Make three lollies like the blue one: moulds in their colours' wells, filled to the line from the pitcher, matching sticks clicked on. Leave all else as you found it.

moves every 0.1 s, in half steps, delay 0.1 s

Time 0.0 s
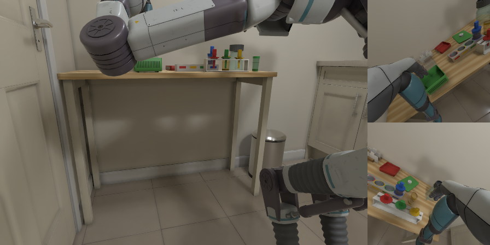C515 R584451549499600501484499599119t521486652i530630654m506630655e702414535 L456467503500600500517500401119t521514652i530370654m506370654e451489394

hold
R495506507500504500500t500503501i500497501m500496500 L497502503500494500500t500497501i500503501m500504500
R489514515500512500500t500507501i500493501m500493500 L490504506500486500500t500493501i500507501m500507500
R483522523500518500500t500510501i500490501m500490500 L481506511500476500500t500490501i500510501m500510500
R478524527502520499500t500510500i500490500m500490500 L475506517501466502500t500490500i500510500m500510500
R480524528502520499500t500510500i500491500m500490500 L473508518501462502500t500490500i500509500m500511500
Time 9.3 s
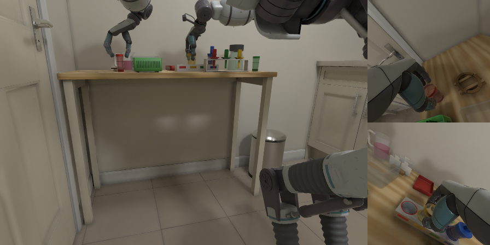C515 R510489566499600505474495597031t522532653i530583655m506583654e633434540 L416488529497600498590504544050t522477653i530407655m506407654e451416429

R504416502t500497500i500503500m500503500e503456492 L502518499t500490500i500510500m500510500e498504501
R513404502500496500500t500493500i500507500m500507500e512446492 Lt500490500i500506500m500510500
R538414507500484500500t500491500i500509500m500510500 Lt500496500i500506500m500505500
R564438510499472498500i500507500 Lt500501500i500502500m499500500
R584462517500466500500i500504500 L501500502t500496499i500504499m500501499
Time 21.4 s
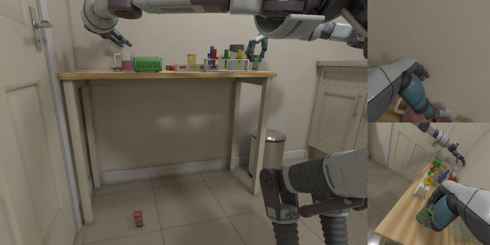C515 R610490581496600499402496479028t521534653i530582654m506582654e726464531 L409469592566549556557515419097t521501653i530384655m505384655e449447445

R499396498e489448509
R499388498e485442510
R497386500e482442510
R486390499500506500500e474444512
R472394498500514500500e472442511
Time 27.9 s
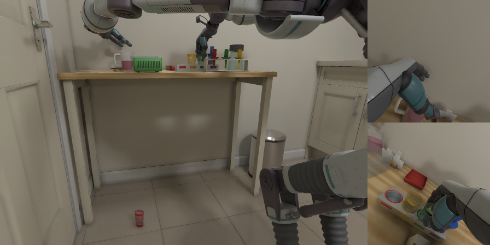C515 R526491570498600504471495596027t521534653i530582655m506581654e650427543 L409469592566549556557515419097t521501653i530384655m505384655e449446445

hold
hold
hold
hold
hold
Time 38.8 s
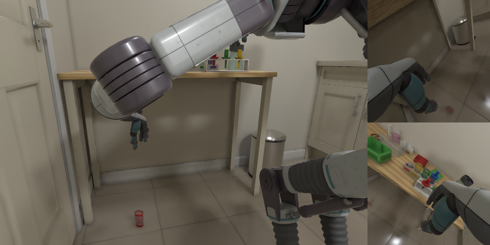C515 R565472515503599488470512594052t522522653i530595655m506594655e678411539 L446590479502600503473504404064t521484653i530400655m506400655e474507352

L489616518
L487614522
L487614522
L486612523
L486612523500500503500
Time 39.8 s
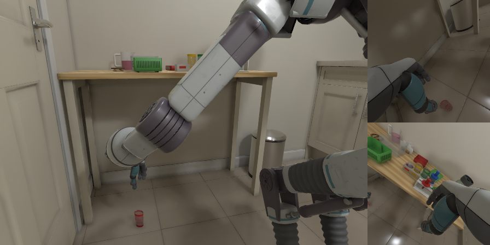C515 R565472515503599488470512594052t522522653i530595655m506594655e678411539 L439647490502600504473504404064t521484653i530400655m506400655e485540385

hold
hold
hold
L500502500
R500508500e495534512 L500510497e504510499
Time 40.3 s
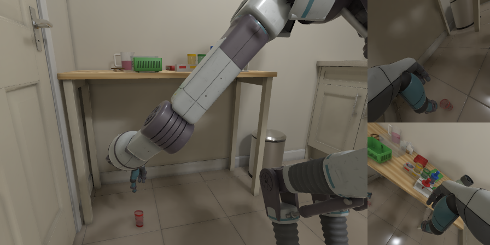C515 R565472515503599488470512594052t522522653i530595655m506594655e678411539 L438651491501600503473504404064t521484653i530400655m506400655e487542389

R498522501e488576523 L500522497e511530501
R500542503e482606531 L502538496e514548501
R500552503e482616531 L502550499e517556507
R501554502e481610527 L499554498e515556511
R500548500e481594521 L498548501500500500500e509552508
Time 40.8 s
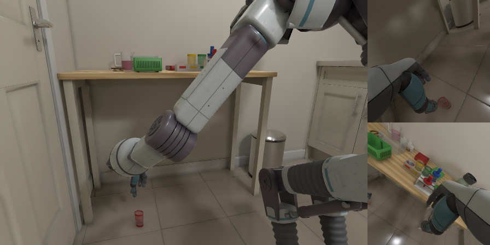C515 R565479515503599488470512594052t522522653i530595655m506594655e675430544 L438659490501600503473503404064t521484653i530400655m506400655e489550389

R500546500e480586520 L500546500e505550503
R500546500e482582519 L502544499e506550500
R498544501499500498500e482580519 L500544500e506550500
R498542501e480576517 L498540501e504548499
R500542500e480578517 L500542500e504550499
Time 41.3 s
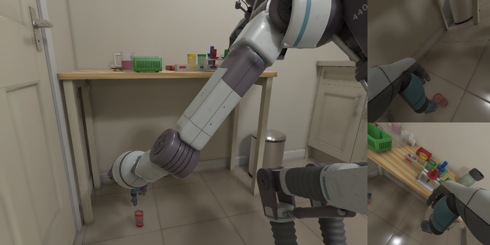C515 R565492515503599488470513594052t522522653i530595655m506594655e671453550 L438671490501600503473503404064t521484653i530400655m506400655e491564391

R500542497e478578517 L498540501e504550499
R500542497e476582518 L500542503e506552500
R499540498e473584518 L498538504e504550499
R499530498e471578515 L500530503e502546493
R500516497503498500500e478550511 L500516503e502534490
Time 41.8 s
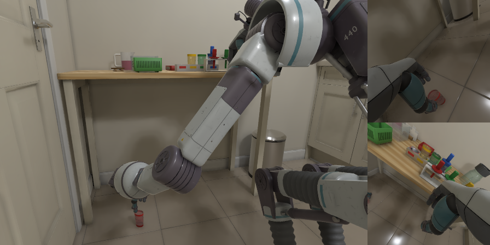C515 R565502515504599488470513595052t522522653i530595655m506594655e665474554 L438682490501600503473503404064t521484653i530400655m506400655e493577391

R500504497 L500504503
hold
hold
hold
hold
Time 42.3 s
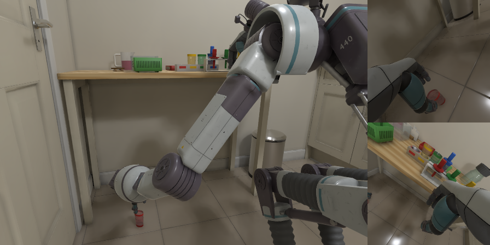C515 R565504515503599489469511594052t522522653i530595655m506594655e662480556 L438684491501600503473504404064t521484653i530400655m506400655e493581389

L495524507501500502500t500496500i500503500m500503500
L491548514t500498500i500501500m500501500
L492568515t500494499i500504499m500502499
L492572509t500498500i500503500m500503500
L497566505t500496500i500505500m500506500
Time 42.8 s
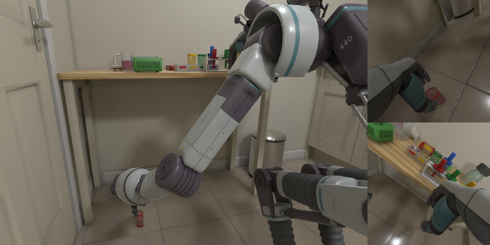C515 R565504515504599489469512594052t522522653i530595655m506594655e662480556 L437692493501600504473504404059t522481653i530402655m506402654e494584398

L500552503t500494500i500508500m500509500
L502530499t500490500i500510500m500510500
Lt500490500i500511500m500510500
Lt500490500i500510500m500510500
L500498500500500500500t500492500i500505500m500505500
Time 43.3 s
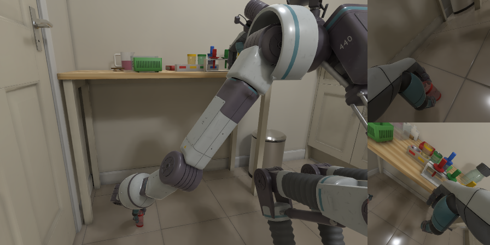C515 R565504515504599489469512594052t522522653i530595655m506594655e662480556 L436703493501600504473504404036t522470653i530415655m506415654e496587408

L500500500t500501500m500500499
Lt500495498i500505498m500501499
Lt501490497i500508498m500503499
Lt501486497i500509498m500504499
R500498500 Lt501489497i500507498m500503499
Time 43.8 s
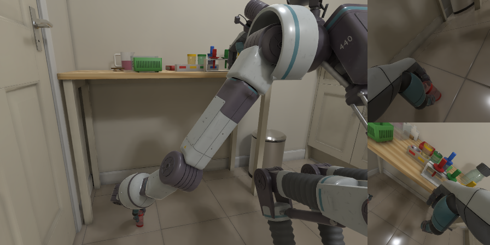C515 R565504515504599489469512594052t522522653i530595655m506594655e662480556 L436703493501600504473504404028t522468653i530419654m506419654e496587408

R502490499e500492497 L498490501t501488498i500508498m500504499e504494505
R500476497e502478493 L498476504e508482506
R500462497e504464489 L498460507503500500500e508468509
R500450497e505460488 L500450503e508460503
R502444499e502460487 L501444502e507456496
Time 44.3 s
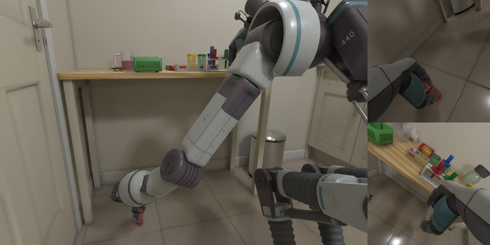C515 R565499515504599489469512594052t522522653i530595655m506594655e663476555 L436698494501600505473505404028t522467653i530419655m505419654e497584409

R502454499e504462486 L501452502e505456503
R500458500e505464488 L498456501e504456507
R498462501e505466488 L500462500e504456510
R498460501e505466488 L500460500e502456509
R500460500e505466488 L500462500e502456509
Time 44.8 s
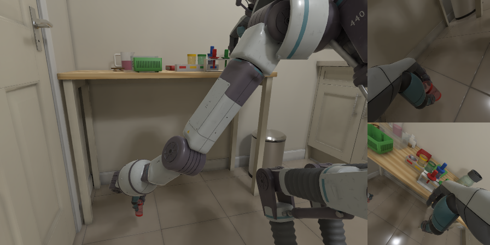C515 R565487514504599489469512594052t522522653i530595655m506594655e664466551 L436685495501600505473505404028t522467653i530419655m505419654e498572409

R501460502e506468489 L500460500t501487497i499509498e504456507
R501462502e506466489 L502462499m501505499e504456507
R500462500e504466489 L502460499e504456507
R498460501e504466489 L500460497i500510497e504456507
R498466501e505470490 L502466496497500500500e503456513
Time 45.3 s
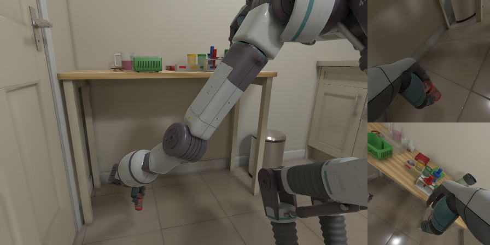C515 R565477514504599489469512594052t522522653i530595655m506594655e665457548 L436675495501600505473505404027t522467653i529419655m506419655e499561411

R500478503e508476491 L502478496e503462519
L500492497
hold
R500502500
hold
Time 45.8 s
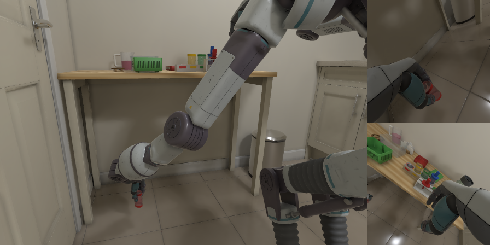C515 R565472515504599489469512594052t522522653i530595655m506594655e666452547 L437671493501600504473504404027t522467653i530420655m506419655e500554414

hold
L503472497500498500500
L509442492
L514410485500498500500
L517394486500496500500
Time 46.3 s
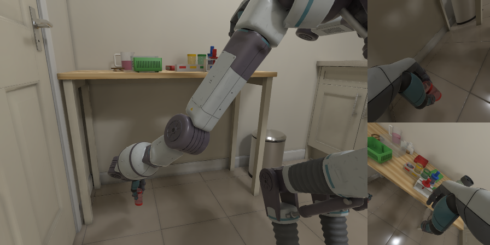C515 R565472515504599489469512594052t522522653i530595655m506594655e666452547 L437665493501600504474504403027t522467653i530420655m506419655e501555407

L518384484
L519386486502496499500
L518384484502496499500
L518386484502496499500
L518384484502496499500e500478436
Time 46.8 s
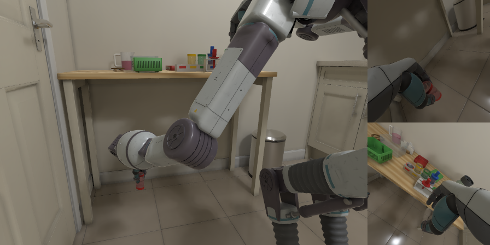C515 R565472515504599489469512594052t522522653i530595655m506594655e666452547 L442637489500600504477503403027t522467653i530420655m506419655e502551381

L519386486502496499500
L518384487500496497500
L516384488500496497500
L518384490499496498500
L518386490500496500500t502486497i500509498m500505498e494478466
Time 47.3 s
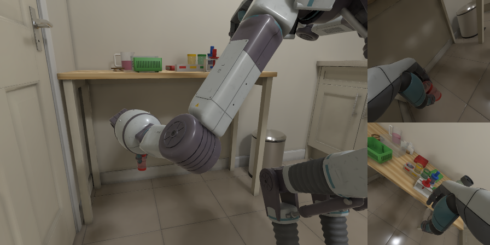C515 R565472515504599489469512594052t522522653i530595655m506594655e666452547 L447607485500600504481504402027t522467653i530420655m506419655e501545365

L516384491500496500500
L518386493500494497500
L516384494500494497500
L517386496499494498500e483478486
L517384496500494500500e481480493
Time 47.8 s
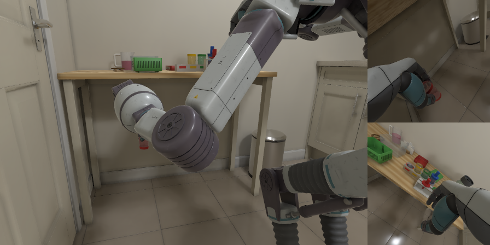C515 R565472515504599489469512594052t522522653i530595655m506594655e666452547 L451578483500600504486504401027t522467653i530420655m506420654e498538357

L517384498500494500500e476478497
L517386498499494498500e470476499
L516386500499494498500
L516386500499494498500
L517386501500494500500
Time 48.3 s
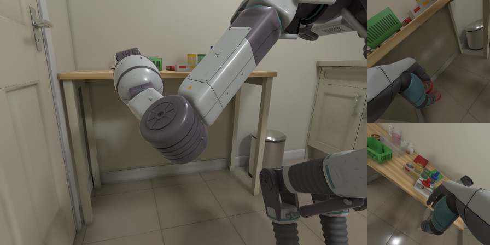C515 R565472515504599489469512594052t522522653i530595655m506594655e666452547 L456548482499600504491504400027t522467653i530420655m506420654e492533356

L515386503500494500500
L517386504500494500500
L515386505499492498500e449466533
L517386504499492498500
L515386505499492498500
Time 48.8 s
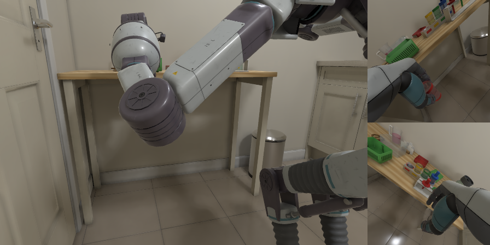C515 R565472515504599489469512594052t522522653i530595655m506594655e666452547 L460518482498600504497504400027t522467653i530420655m506420654e481524361

L517386504500494500500
L518386508500494500500
L520388514500492500500
L522392529499492498500
L527398543500492500500
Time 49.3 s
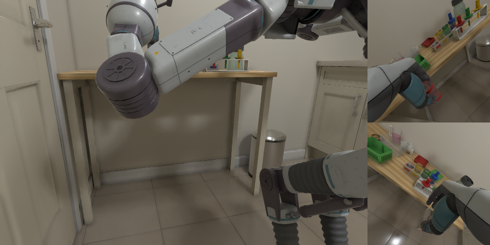C515 R565472515504599489469512594052t522522653i530595655m506594655e666452547 L465489484498600504504504400027t522467653i530420655m506420654e466510371

L531412560498490501500
L536424575500490500500
L539444588500492500500
L540462598500492500500
L539480606500492500500
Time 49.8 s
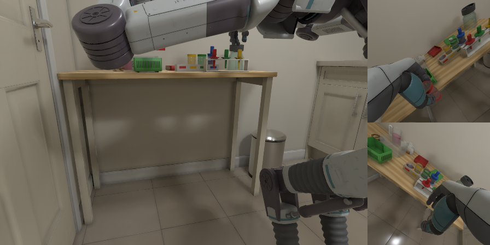C515 R565472515504599489469512594052t522522653i530595655m506594655e666452547 L474467500498600502512503401027t522467653i530420655m506420654e450481385

L539494609503492500500
L538504610503494500500
L536510609503494500500
L535512610503494500500
L535512610503494500500e511380580
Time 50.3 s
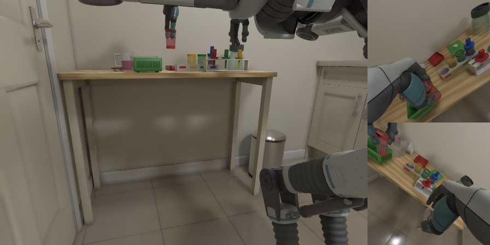C515 R565472515504599489469512594052t522522653i530595655m506594655e666452547 L484465528497600501519502402027t522467653i530420655m506420654e444445401

L535510610503494500500e519394592
L535514610503494500500
L532530602
L528546587503496500500
L516556552
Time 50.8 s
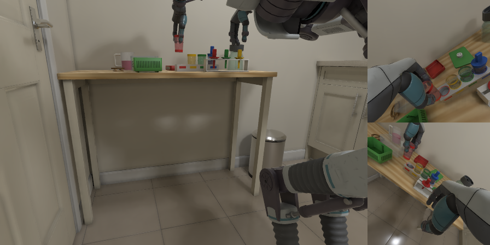C515 R565472515504599489469512594052t522522653i530595655m506594655e666452547 L494468556497600501524502403027t522467653i530420655m506420654e450416425

L506554522
L497536503
hold
L499502498
hold
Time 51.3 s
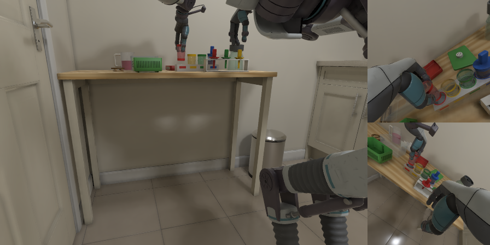C515 R565472515504599489469512594052t522522653i530595655m506594655e666452547 L496478563497600502525503403027t522467653i530420655m506420654e452414432

hold
hold
hold
L499508498502502496500
L497518497503504495500
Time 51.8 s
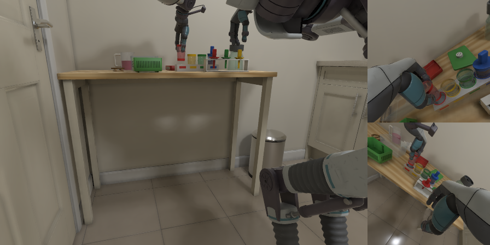C515 R565472515504599489469512594052t522522653i530595655m506594655e666452547 L496479563497600502525503403027t522467653i530420655m506420654e452415432

L497536497502504496500
L499548498
L500552500
L501544502
L500528500
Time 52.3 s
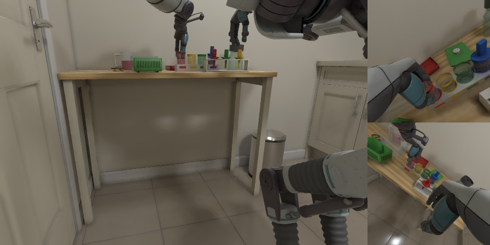C515 R565472515504599489469512594052t522522653i530595655m506594655e666452547 L496489562499600503523503403027t522467653i530420655m506420654e451419432

hold
Lt500486496
hold
Lt500490497i499507498m500504498
Lt500497500i500502500m500501500
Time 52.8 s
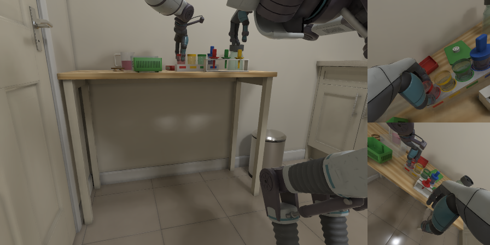C515 R565472515504599489469512594052t522522653i530595655m506594655e666452547 L496491562499600503523503403027t522467653i530420655m506420654e451419432

Lt500500501i500499500m500499500
Lt501500500
Lt501500500i500499500m500499500
Lt500501500i500499500m500499500
Lt500503500i500497500m500497500
Lt499506499i500491499m500493500
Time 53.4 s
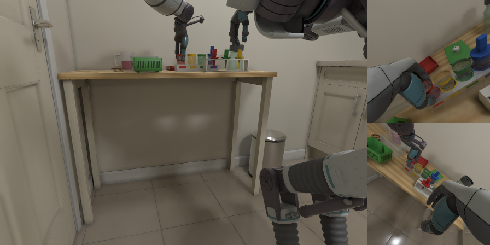C515 R565472515504599489469512594052t522522653i530595655m506594655e666452547 L496491562499600503523503403031t523470654i530418655m506418654e451420432

Lt499508499i500490499m500490500
Lt499507500i500491500m500491500
Lt499503500
Lt500501500
hold
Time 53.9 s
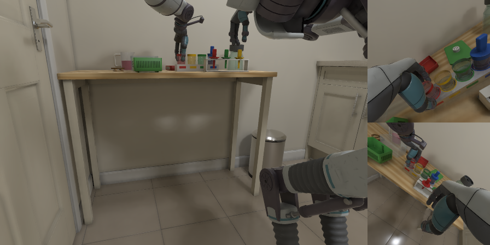C515 R565472515504599489469512594052t522522653i530595655m506594655e666452547 L496491562499600503523503403052t521478653i530406655m506407654e451420432

L500494500
L500486500t500501500i500499500m500498500e499504498
L500464500t500505500i500495500m500495500
L498442501t500508500i500492500m500492500
L488416505502498496500t500510500i500490500m500490500
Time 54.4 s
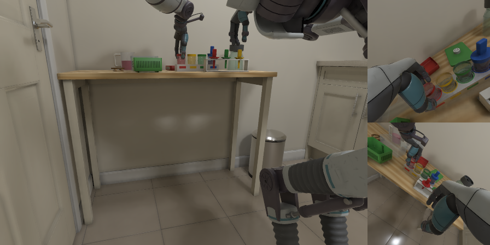C515 R565472515504599489469512594052t522522653i530595655m506594655e666452547 L496486562499600503523503403058t521481653i530402655m506403654e451420431

L472406508503498492500t500511500i500490500m500489500
L439424516508494482500t500511500i499490500m500489500
L408454525513492473500t500511500i499490500m500489500
L387480532517490467500t500508500i500493500
L381488534518490466500
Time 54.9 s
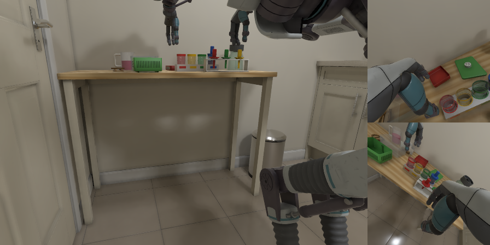C515 R565472515503599489469511594052t522522653i530595655m506594655e666452547 L482468567514598510528506404092t521498653i530386655m506385654e450420426

L383490533519488467500e487548482
L384492531519488467500
L386498530519488467500
L386502533522488468500
L386508533522488470500
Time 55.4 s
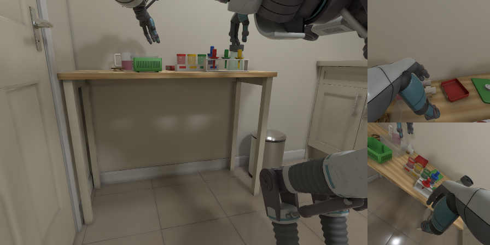C515 R565472515504599489469511594052t522522653i530595655m506594655e666452547 L454466577541587527539510409097t521501653i530384655m506383654e447430423

L386510533522488470500
L387512532521488469500
L387514532522488468500
L390516532523488469500
L397516531522488473500
